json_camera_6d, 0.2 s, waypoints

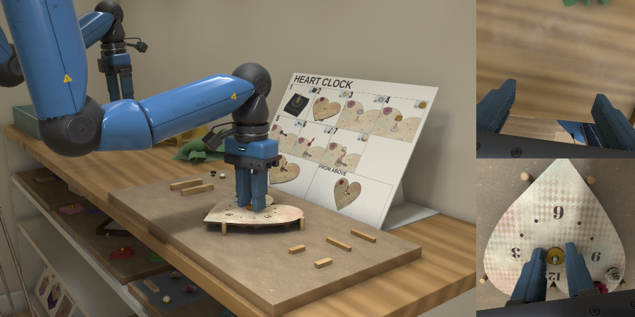R 26 82 976, 2 97 25, -74 -16 66, 26. L -319 -163 1408, 9 96 27, 54 18 -82, 94. Base. Camera 384, -1 -97 -25
{"right": {"position": [0.026, 0.082, 0.976], "rotation": [-0.676, 0.196, -0.711, -0.737, -0.160, 0.657], "gripper": 0.026}, "left": {"position": [-0.319, -0.163, 1.408], "rotation": [0.835, -0.221, 0.504, 0.543, 0.181, -0.820], "gripper": 0.094}, "base": [0.000, 0.000, 0.000]}

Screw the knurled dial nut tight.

{"right": {"position": [0.026, 0.082, 0.976], "rotation": [-0.293, 0.242, -0.925, -0.956, -0.062, 0.287], "gripper": 0.026}, "left": {"position": [-0.319, -0.163, 1.408], "rotation": [0.835, -0.221, 0.504, 0.543, 0.181, -0.820], "gripper": 0.094}, "base": [0.000, 0.000, 0.000]}
